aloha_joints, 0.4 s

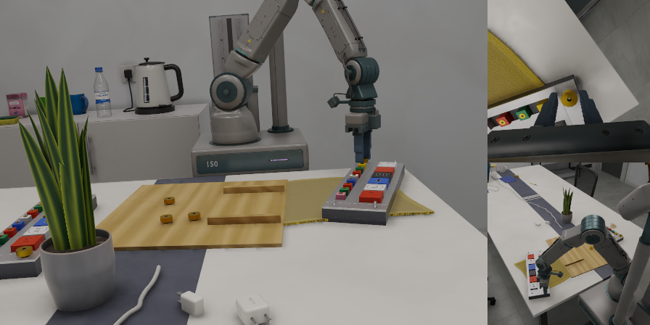R joints -79 31 -29 120 26 35 158, 309 351 51, 0 0 -100, -81 59 0, 34. Torso joints 430. Base. Camera 1643 88 355, -97 -4 -22, -3 100 -7
[-1.379, 0.539, -0.514, 2.089, 0.446, 0.619, 2.753, 0.31, 0.430, 0.000, 0.000, 0.000]

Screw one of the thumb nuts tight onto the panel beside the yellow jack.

[-1.238, 0.507, -0.341, 2.089, 0.291, 0.590, 2.208, 0.31, 0.430, 0.000, 0.000, 0.000]
